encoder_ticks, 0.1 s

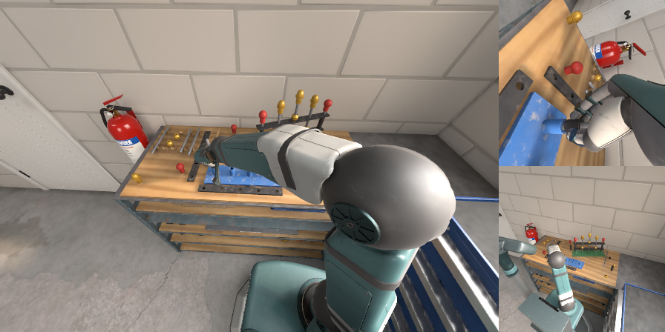R joints -51 12 112 10 -38, 421 435 93, 44 -5 -90, 16 99 3, 12, tips 15 31 124, 23 57 126, 6 60 125. Torso joints 476. Base. Head 13 49. Camera 16 190 595, 64 14 -75, 22 -98 0
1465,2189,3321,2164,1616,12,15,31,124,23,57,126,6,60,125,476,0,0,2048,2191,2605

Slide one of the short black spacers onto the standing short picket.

1466,2197,3326,2151,1615,0,16,44,120,22,51,123,6,54,123,476,0,0,2048,2191,2605
